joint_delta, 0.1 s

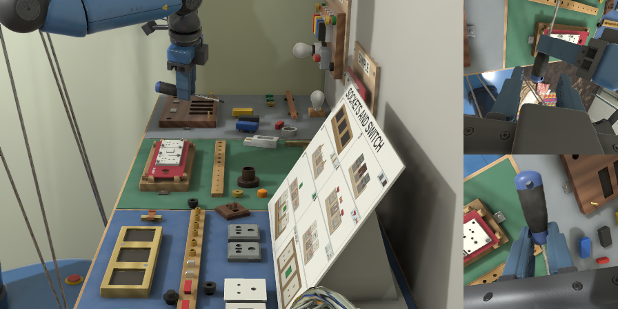R joints -29 0 97 15 -89 46, 390 22 119, -1 29 -96, 29 92 28, 20. L joints 3 -12 114 39 -100 5, 369 93 190, 4 -62 -79, -1 -79 62, 44. Torso joints 720. Base. Camera 484 -1483 510, 0 94 -34, 100 0 1

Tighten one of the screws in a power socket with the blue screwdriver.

R532484508557524637488 L537541444564472483500 B500500500
